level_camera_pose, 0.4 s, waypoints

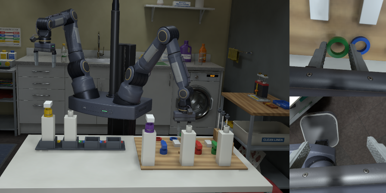R -551 279 1950, 0 100 0, -91 0 41, 110. L 233 588 1762, 1 100 -1, -99 1 -10, 41. Base. Camera 635, 1 22 98, 100 -5 0
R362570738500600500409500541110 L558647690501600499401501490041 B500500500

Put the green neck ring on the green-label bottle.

L526637682501600494401501490033
